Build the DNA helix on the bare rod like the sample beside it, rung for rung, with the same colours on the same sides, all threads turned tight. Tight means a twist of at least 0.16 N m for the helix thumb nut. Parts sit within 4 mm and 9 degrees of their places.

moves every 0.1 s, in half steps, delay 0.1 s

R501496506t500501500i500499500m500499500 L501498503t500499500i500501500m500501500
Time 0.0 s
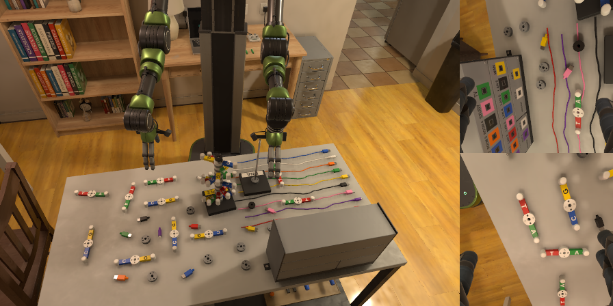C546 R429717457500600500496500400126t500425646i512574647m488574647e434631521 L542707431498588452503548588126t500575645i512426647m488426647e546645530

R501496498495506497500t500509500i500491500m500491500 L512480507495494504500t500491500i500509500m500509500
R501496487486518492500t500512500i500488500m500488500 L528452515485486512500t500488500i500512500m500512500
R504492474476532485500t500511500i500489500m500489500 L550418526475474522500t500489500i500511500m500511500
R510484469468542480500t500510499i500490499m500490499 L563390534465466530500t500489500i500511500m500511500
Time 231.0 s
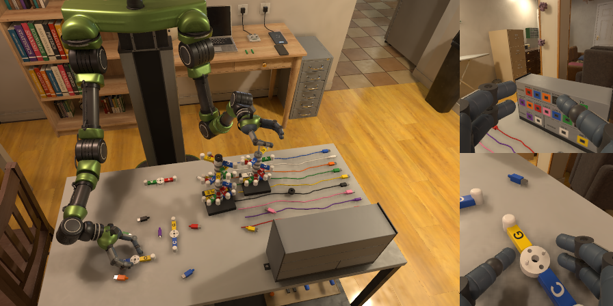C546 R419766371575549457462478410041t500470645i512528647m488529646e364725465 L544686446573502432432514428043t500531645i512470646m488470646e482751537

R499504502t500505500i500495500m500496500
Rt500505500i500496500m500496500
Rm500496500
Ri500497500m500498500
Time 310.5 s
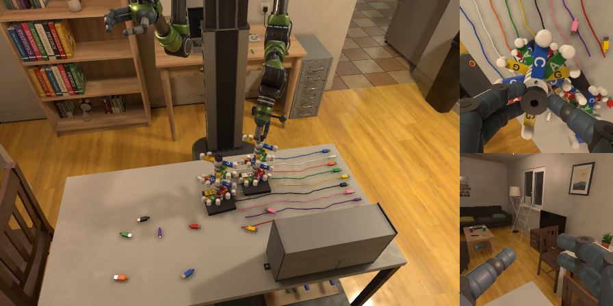C546 R422596463458502409410486541044t500469646i512530647m488530646e445661572 L533699461500600500461500408021t500520645i512481646m488481646e553648564

L502502504500590500500
L502500504500624500500
L502498504500638500500
L502498504501642503500
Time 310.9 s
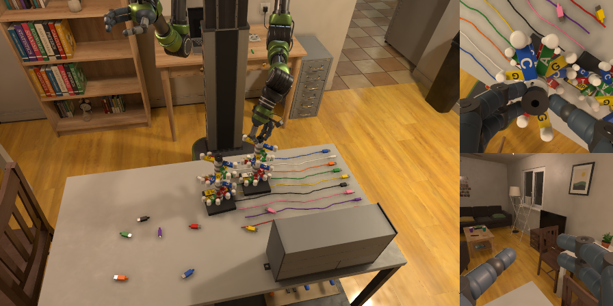C546 R422596463458502409410486541044t500469646i512530647m488530646e445661572 L533700462501600500415501448021t500520645i512482646m488482646e555644557

L502498504501640503500
L502498504501638503500
L503498502502632501500t500493498i500504499m500504499
L502496504502594501500t500498500i500502500m500502500
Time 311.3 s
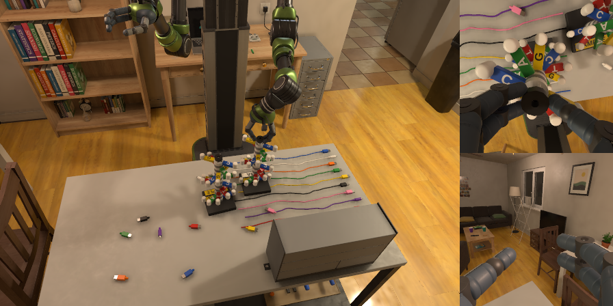C546 R422596463458502409410486541044t500469646i512530647m488530646e445661572 L533700462500600499404501527021t500520645i512482646m488482646e556630543

L502494504t500501500i500499500m500499500
L502494504t500502500i500498500m500498500
Lt500503500i500497500m500497500
Lt500503500i500496500m500496500
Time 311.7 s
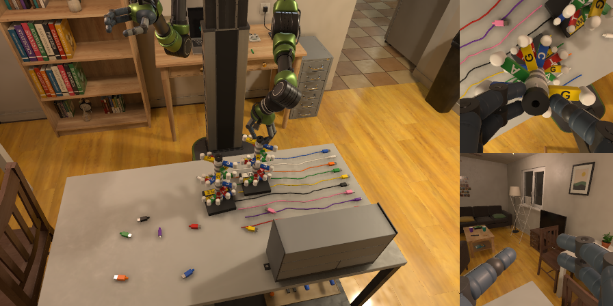C546 R423596463458502409410486541044t500469646i512530647m488530646e445661572 L533699461500600500412500547026t500523646i512480646m488480646e555624538

hold
hold
Lt500501500i500498500m500498500
hold
L502498504500480500500
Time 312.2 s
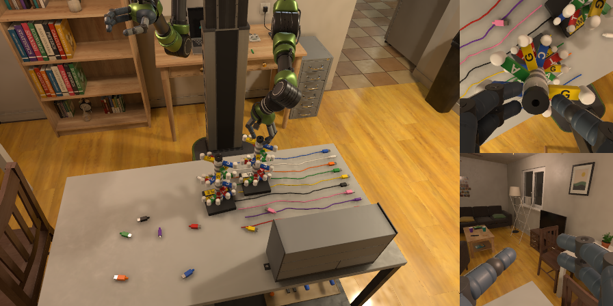C546 R422596463458502409410486541044t500469646i512530647m488530646e445661572 L533699462500600500412500547032t500526646i512476646m488476646e555623538

L500498504500438500500m500499500
L501500506500398500500
L500498507499376502500
L501496506497368501500
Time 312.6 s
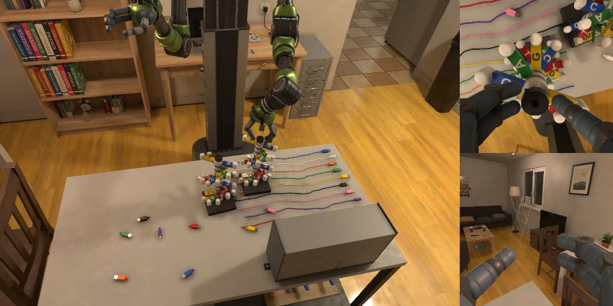C546 R422596463458502409410486541044t500469646i512530647m488530646e445661572 L533699462501600500400501500033t500526646i512476646m488475646e556636548

L501496503497368501500
L502498501499368502500
L502500501499368502500
L500500500499388502500t500495500i500504500m500504500
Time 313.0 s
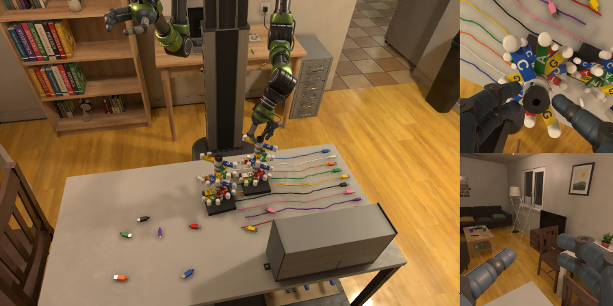C546 R423596463458502409410486541044t500469646i512530647m488530646e445661572 L534699462500600500430501429033t500526646i512476646m488475646e555646560

L499498502497430501500
Lt500495500i500504500m500504500
Lt500497499m500501500
Lt500490496i500507498m500507498
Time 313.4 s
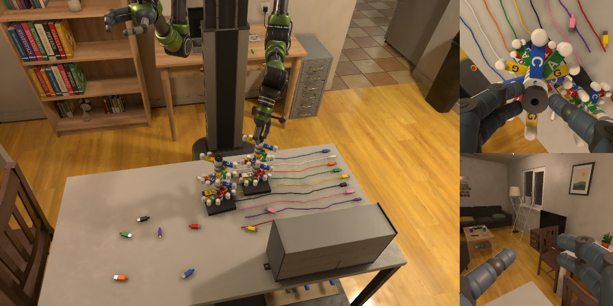C546 R422596463458502409410486541044t500469646i512530647m488530646e445661572 L533699461500600499455499411025t500521646i512479646m488479646e553648563

L501498503500500500500t500485494i500511497m500510497
L502498504500520500500t500485494m500510497
L501498506500562500500t500485494i500511496m500510497
L501498506500602500500t500486495m500509497
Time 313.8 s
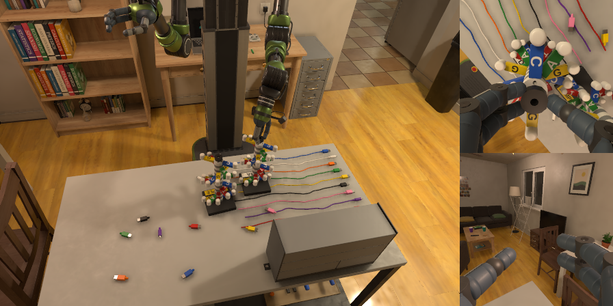C546 R422596463458502409410486541044t500469646i512530647m488530646e445661572 L533699461500600500445500417020t500519644i512481646m488482645e554648563

L501498506500626500500i500510497m500508498
L501498506500634500500t500487495m500507498
L501498506502636501500
L501498506502636501500
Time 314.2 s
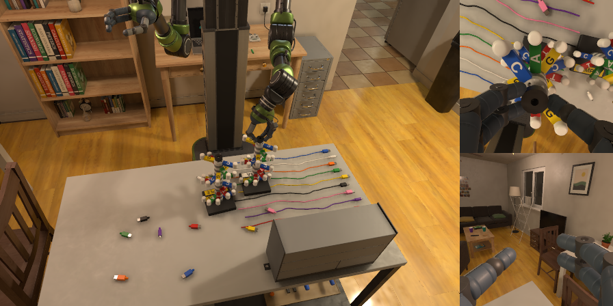C546 R422596463458502409410486541044t500469646i512530647m488530646e445661572 L533699462501600499402501478020t500519644i512481646m488482646e556640553

L502498504502636501500t500488496i500509497m500506498
L501498506501614503500t500493498i500505499m500504499
L501496506501570503500t500499500i500501500m500501500
L502498504501508503500t500501500i500499500m500499500
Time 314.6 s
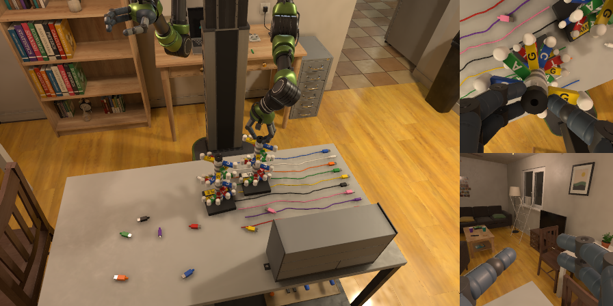C546 R422596463458502409410486541044t500469646i512530647m488530646e445661572 L533699462500600499410501544022t500520645i512480646m488481646e555626540

L502498501502446501500t500503500i500498500m500498500
L502498501500400500500t500503500i500497500m500497500
L502498504500376500500i500497500
L501498506499370502500
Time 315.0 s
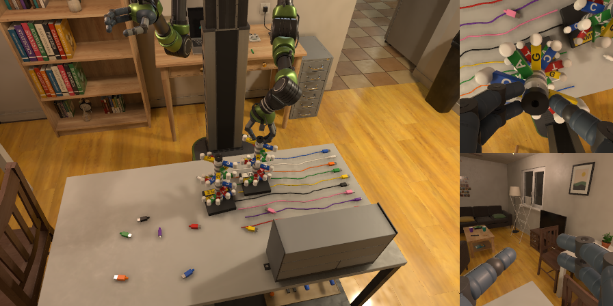C546 R423596463458502409410486541044t500469646i512530647m488530646e445661572 L533699461501600500400501500028t500523645i512478646m488478646e556636548

L502498504499368502500t500501500m500498500
L501498503499368502500t500502500i500499500m500498500
L502498501499368502500i500499500m500498500
L500498500497388501500m500499500
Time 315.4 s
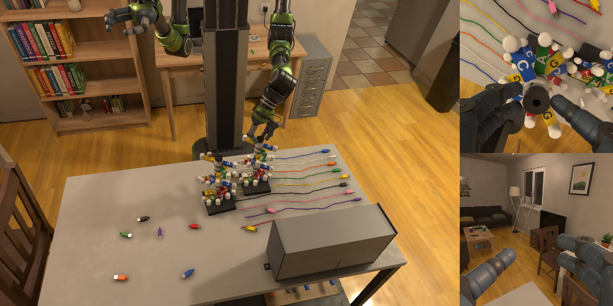C546 R422596463458502409410486541044t500469646i512530647m488530646e445661572 L533699462501600501430501429031t500525645i512476646m488477646e555646560

L500498500497430501500t500493498i500505499m500505499
Lt500499500i500502500m500501500
Lt500497501i500504501m500504501
Lt500496499i500503499m500503499
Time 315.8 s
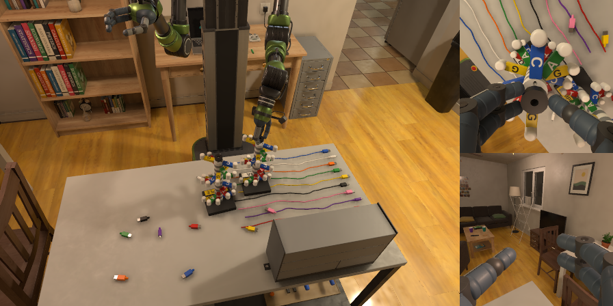C546 R422596463458502409410486541044t500469646i512530647m488530646e445661572 L533699461500600500455500411026t500522645i512479647m488479646e553648563

Lt500483494i500513496m500513496
Lt500473487i500522491m500522491
Lt500476489i500520493m500519493
L501496506500520500500t500478490i500518493m500517494
L501496506500562500500t500480492i500517494m500515495
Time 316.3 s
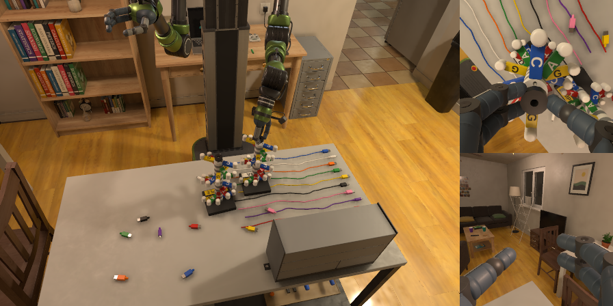C546 R422596463458502409410486541044t500469646i512530647m488530646e445661572 L533699461500600500454500411019t500518644i512482646m488482645e553648563

L501498506500602500500t500485494i500513495m500511496
L501498506500626500500t500487495i500511496m500509497
L501498506501632503500t500485495i500512496m500510497
L501498506501634503500t500484494i500513496m500511496
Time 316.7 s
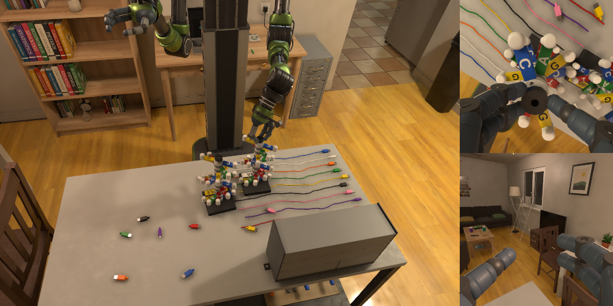C546 R422596463458502409410486541044t500469646i512530647m488530646e445661572 L533699461501600500413501451020t500519644i512482646m488483645e556643556

L501498506501634503500
L501498506502636501500t500485494i500512496
L500496507502614501500t500491497i500507498m500506498
L500496507502570501500t500499500i500501500m500501500
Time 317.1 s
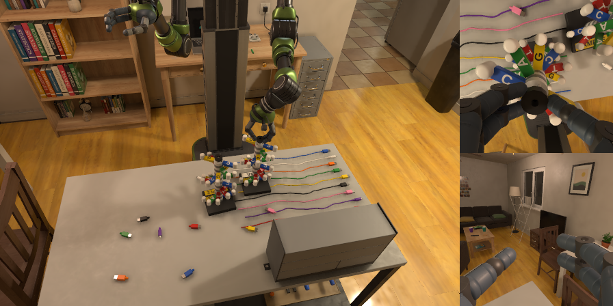C546 R422596463458502409410486541044t500469646i512530647m488530646e445661572 L533699462501600499404501528020t500519644i512482646m488483645e555628541

L501498506501508503500t500501500i500499500m500499500
L502498504500444500500t500503500i500498500m500498500
L502498504500400500500t500503500i500497500m500497500
L502498504500376500500
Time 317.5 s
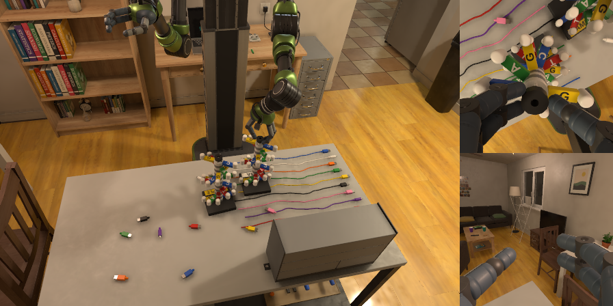C546 R423597463458502409410486541044t500469646i512530647m488530646e445661572 L533699462501600500404501528025t500522644i512480646m488480646e556632545

L501498503499370502500
L502498501499368502500t500501500i500498500m500498500
L502498501499368502500t500502501i500498500m500497500
L502498501499368502500
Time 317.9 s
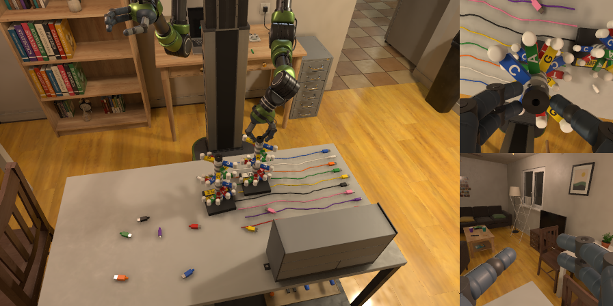C546 R423596463458502409410486541044t500469646i512530647m488530646e445661572 L533699462501600500412501453029t500524644i512477646m488478646e555644558

L499498502497388501500t500497501i500504500m500504501
L499498502497430501500m500504500
Lt500496500m500504500
Lt500494498i500504499m500504499
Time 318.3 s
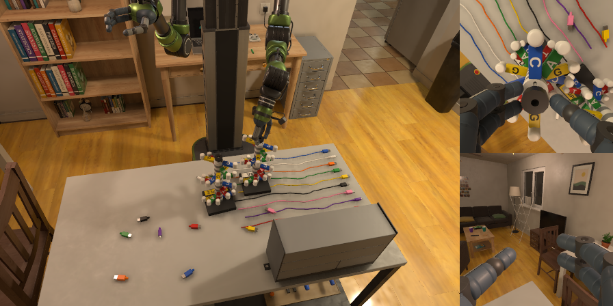C546 R422596463458502409410486541044t500469646i512530647m488530646e445661572 L533699461500600500454500411025t500522646i512479646m488479646e553648563

Lt500487495i500510497m500509497
Lt500483494i500513496m500512496
L502498504500520500500t500486495i500512496
L501498506500562500500m500510497
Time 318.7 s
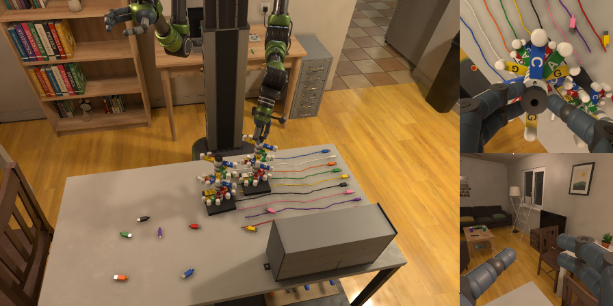C546 R422596463458502409410486541044t500469646i512530647m488530646e445661572 L533699461500600500454500411020t500519644i512481646m488482646e553648563

L501498506500602500500t500489496i500510497m500508498
L501498506500626500500t500490496i500509497m500507498
L501498506500634500500t500491497i500508497m500506498
L501498506501634503500i500508498m500505498
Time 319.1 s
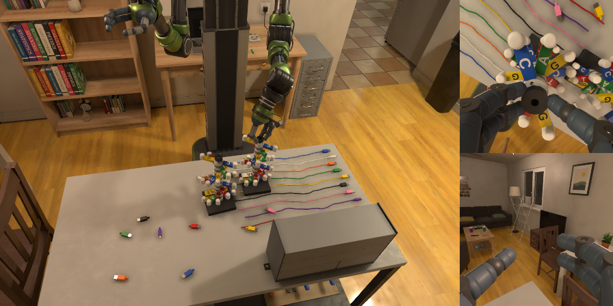C546 R422596463458502409410486541044t500469646i512530647m488530646e445661572 L533699462501600500413501451020t500519644i512481646m488482646e556643556

L501498506501634503500i500507498
L501498506502634501500
L501496506502614501500t500495499i500504499m500503499
L501496506502570501500t500499500i500501500m500501500
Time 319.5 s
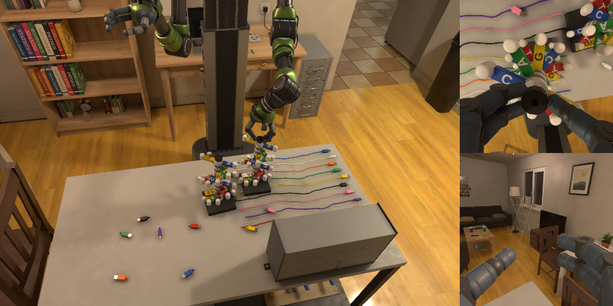C546 R422596463458502409410486541044t500469646i512530647m488530646e445661572 L533700462501600499404501528021t500519644i512481646m488482646e555628541

L501498506502508501500t500501500i500499500m500499500
R502498504 L501498503500442500500t500503500i500498500m500498500
L502498504500394500500t500504500i500496500m500496500
L502498504499370502500
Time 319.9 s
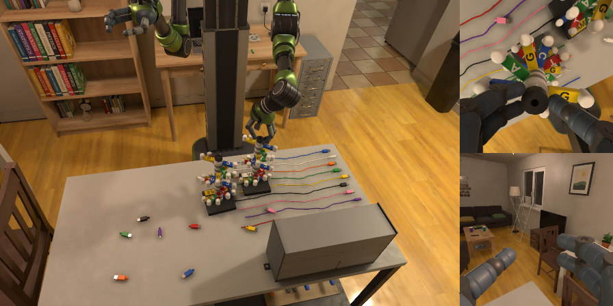C546 R422597463458503409410486541044t500469646i512530647m488530646e445661572 L533699462501600500404501528026t500522645i512479646m488480646e556632545

L502498504499362502500t500501500
L501498503499362502500t500501500m500498500
L501498503499362502500t500501500i500499500m500498500
L501498503499362502500t500502500i500499500
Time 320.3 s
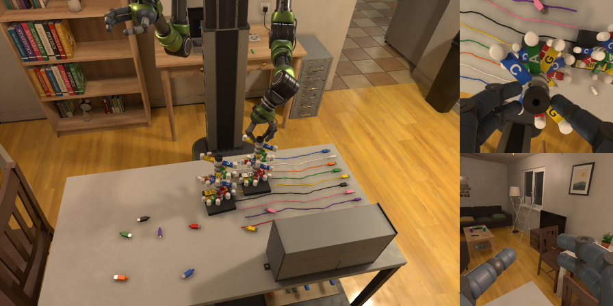C546 R423596463458502409410486541044t500469646i512530647m488530646e445661572 L533699462501600500414501448031t500524645i512476647m488477646e555645558

L500498500497384501500
L500498500497426501500
L500498500
hold
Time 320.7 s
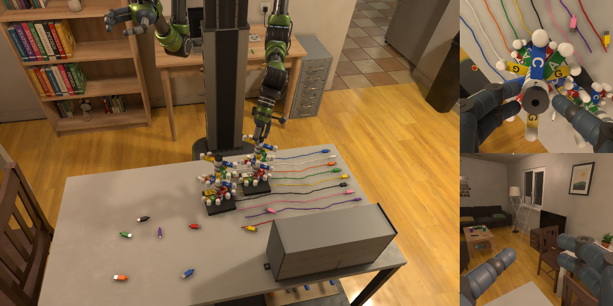C546 R422596463458502409410486541044t500469646i512530647m488530646e445661572 L533699461500600500460500408033t500526645i512476647m488476646e553648564

hold
Lm500499500
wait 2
L501500506
hold
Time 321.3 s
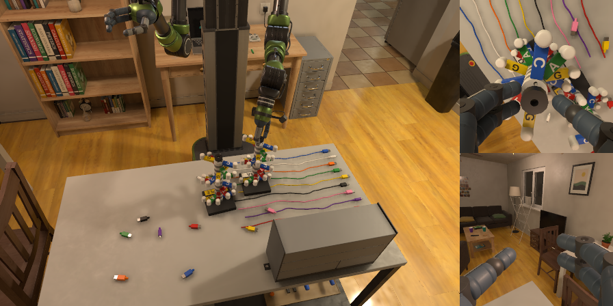C546 R422596463458502409410486541044t500469646i512530647m488530646e445661572 L533699461500600500462500408034t500526645i512475647m488475646e553648564

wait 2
Lt500498500i500503500m500502500
hold
Lt500488496i500510497m500509498
Lt500499500i500502500m500501500
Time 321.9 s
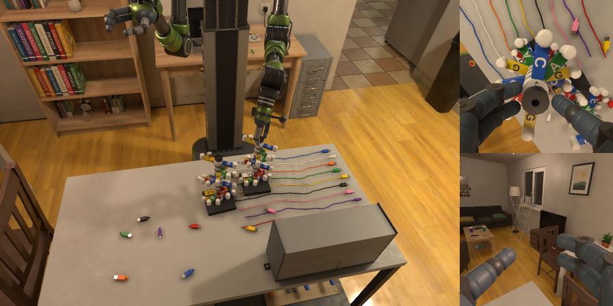C546 R422596463458502409410486541044t500469646i512530647m488530646e445661572 L533700461500600500462500408030t500524645i512478646m488477646e553648564

Lt500489497i500509498m500508498
Lt500488496i500510497m500508498
Lt500485495i500512496m500510497
Lt500479490i500517493m500514495
L502498504500504500500t500480491
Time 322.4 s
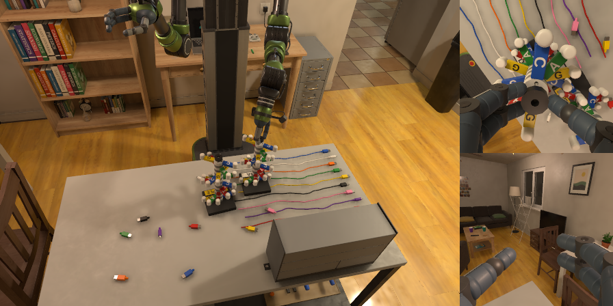C546 R422597463458502409410486541044t500469646i512530647m488530646e445661572 L533700461500600500462500408020t500519644i512482646m488482645e553648564

L502498504500540500500t500479491i500518493m500514495
L501498506500582500500
L500498504500618500500
L500498504499630502500t500480492m500513496
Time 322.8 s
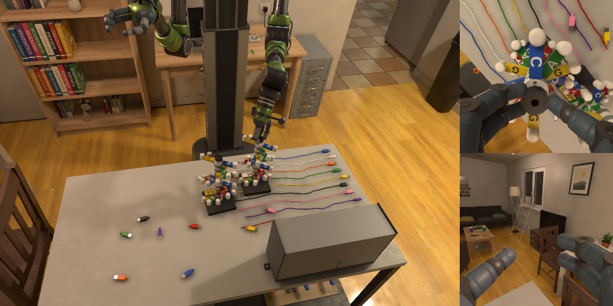C546 R422597463458502409410486541044t500469646i512530647m488530646e445661572 L533700462501600500437501422019t500519643i512482645m488483645e555646560

L501498506499634502500
L501498506501634503500t500481492i500517494m500512496
L501498506502634501500
L500496507502628501500t500485495i500513496m500509497
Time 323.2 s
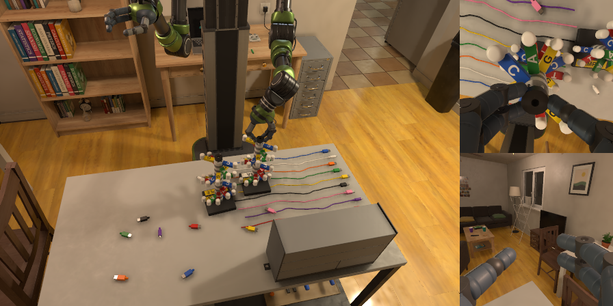C546 R422596463458502409410486541044t500469646i512530647m488530646e445661572 L533700462501600499400501491019t500519643i512482646m488483645e556636548

L500496507501592503500t500494498i500505498m500504499
L501496506501542503500t500501500i500499500m500499500
L500498504502476501500t500502500i500499500m500498500
L501498503500424500500t500503500i500498500m500498500
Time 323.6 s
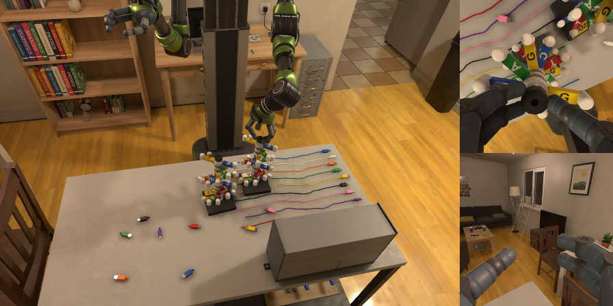C546 R422597463458503409410486541044t500469646i512530647m488530646e445661572 L533700462500600500408500538023t500520644i512480646m488482645e555629542

L501498503500390500500
L503498502499378502500
L502498501499376502500
L502498501497376501500t500501500i500498500m500497500
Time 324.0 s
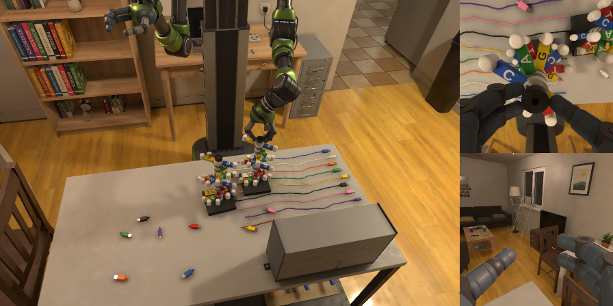C546 R423596463458502409410486541044t500469646i512530647m488530646e445661572 L533700462501600500403501477026t500522644i512479646m488480646e556641554

L502498501497376501500t500501501
L502498501497380501500t500504502i500502501m500501501
L502498501499414502500t500497500i500504500m500503500
L499496502499454502500t500485495i500512497m500512497
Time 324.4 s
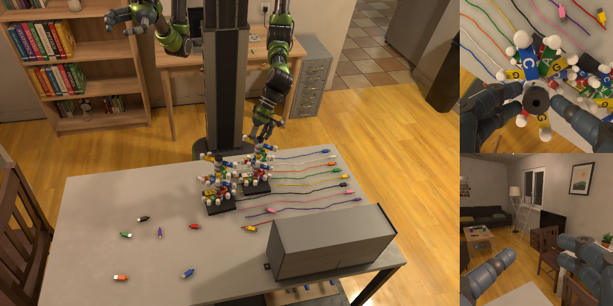C546 R422596463458502409410486541044t500469646i512530647m488530646e445661572 L534700462500600500443500418030t500525645i512478646m488478646e554648563

Lt500496500i500502500m500502500
Lt500496499i500505499m500503499
L501498503t500487495i500512496m500510497
L501500503500506500500t500478490i500519492m500517493
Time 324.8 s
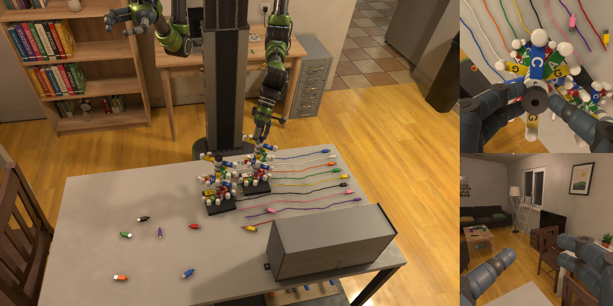C546 R422596463458502409410486541044t500469646i512530647m488530646e445661572 L533699461500600500454500411022t500520644i512481646m488482646e553648563

L501500503500540500500t500481491i500517493m500515494
L500498504501582498500t500482493i500516494m500514495
L500498504500616500500t500483494i500515495
L500498504500630500500m500513496
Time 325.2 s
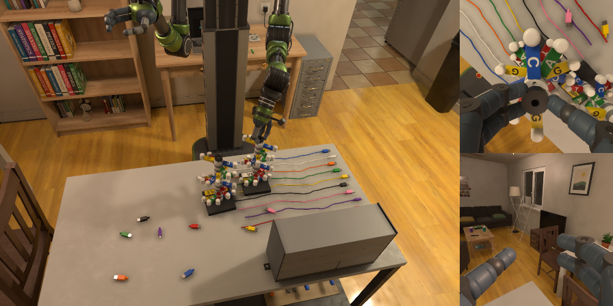C546 R422596463458502409410486541044t500469646i512530647m488530646e445661572 L533700462501600500430501428019t500519643i512483646m488483645e555645559

L500498504499632502500t500484494
L500498507499632502500t500485494i500514495m500512496
L500498507499632502500i500513495m500511496
L500498507502628501500t500489496i500510496m500509497
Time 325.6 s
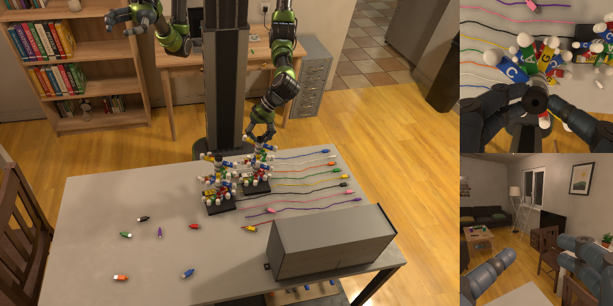C546 R423596463458502409410486541044t500469646i512530647m488530646e445661572 L533700462501600499400501499019t500519644i512483646m488483645e556635547

L500498507502592501500t500496499i500504499m500503499
L500498507502542501500t500501500i500499500m500499500
L501498506500474500500t500502500i500499500m500499500
L501498503500418500500t500503500i500498500m500498500
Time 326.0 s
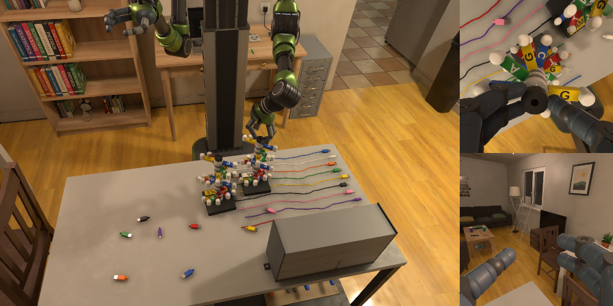C546 R422597463458503409410486541044t500469646i512530647m488530646e445661572 L533700462500600500411500546022t500520644i512480646m488481646e555626540

L501498503500384500500t500503500i500498500m500498500
L502498501499370502500
L502498501497368501500
L502498501497368501500i500498500m500498500
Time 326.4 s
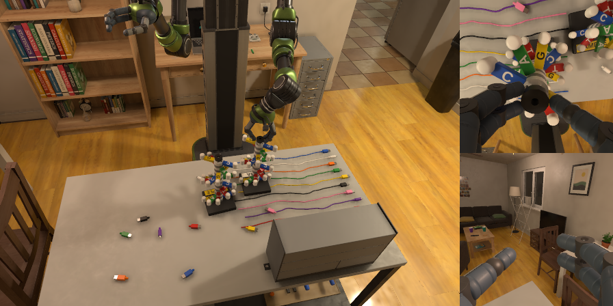C546 R423596463458502409410486541044t500469646i512530647m488530646e445661572 L533700462501600501402501481027t500523644i512478646m488479646e556640553

L502498501497370501500t500501501i500497500m500497500
L502498501497374501500t500500502i500503501m500502501
L500498500496410502500t500500501i500503499m500501500
L500496500496452502500t500490497i500510497m500509498
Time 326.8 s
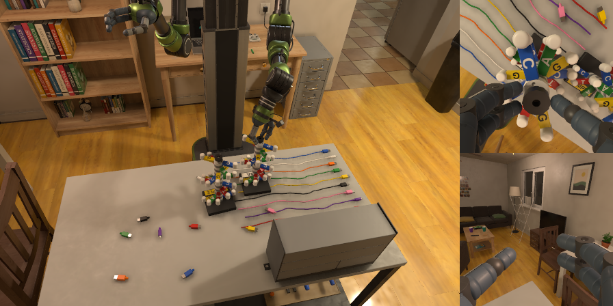C546 R422596463458502409410486541044t500469646i512530647m488530646e445661572 L534700462501600500443501418029t500524645i512478647m488478646e554648563

Lt500498500i500502500m500502500
L501498503500496500500t500494498i500505499m500504499
L501498503t500487495i500511497m500510497
L501498503500506500500t500481492i500515494m500515494
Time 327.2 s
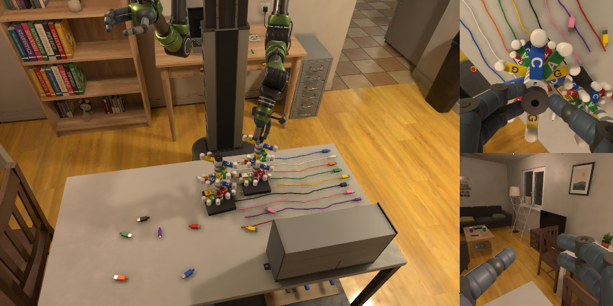C546 R423596463458502409410486541044t500469646i512530647m488530646e445661572 L533700461500600499454499411022t500520644i512481646m488481646e553648563

L500498504501540498500t500483493i500514495m500513495
L500498504501582498500t500484494m500513495
L500498504500616500500m500512496
L500498504501630503500i500514495m500513496
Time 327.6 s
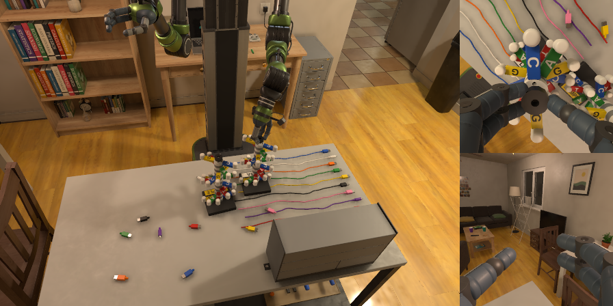C546 R422596463458502409410486541044t500469646i512530647m488530646e445661572 L533700461501600500431501428019t500519644i512483646m488483645e555645559

L500498507501634503500
L500498507502632501500
L500498507500632500500t500485495i500512496m500511496
L500498507500626500500t500489496i500510497m500509497
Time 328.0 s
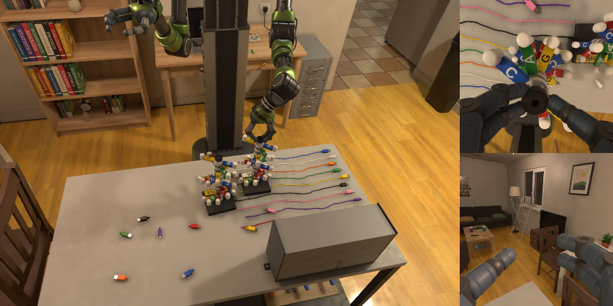C546 R423596463458502409410486541044t500469646i512530647m488530646e445661572 L533700462501600500400501499019t500519644i512483646m488483646e556634547

L500496507501592503500t500496499i500504499m500504499
L500496507501542503500t500501500i500499500m500499500
L501498506500472500500t500502500i500498500m500499500
L502498504500414500500t500503500i500498500m500498500
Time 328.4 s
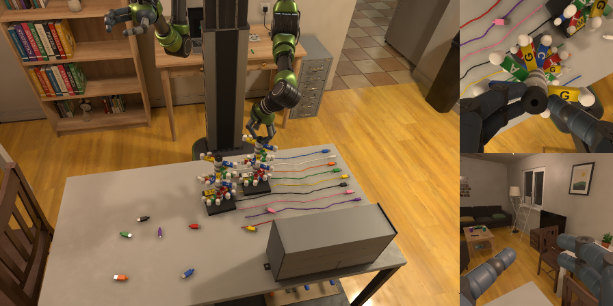C546 R422597463458503409410486541044t500469646i512530647m488530646e445661572 L533700462500600500411500546022t500520644i512481646m488481646e555626540

L502498504500376500500t500503500m500498500
L502498501499362502500
L502498501499360502500
L501498498497362501500i500498500m500498500
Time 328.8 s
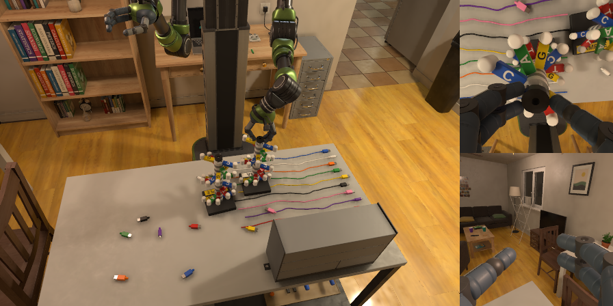C546 R422596464458502409410486541044t500469646i512530647m488530646e445661572 L533700462501600500403501477027t500523644i512479646m488479646e556641554

L501498498497362501500t500501501i500497500m500497500
L500498500497368501500
L502496501497404501500
L499496502497450501500t500501500i500499500
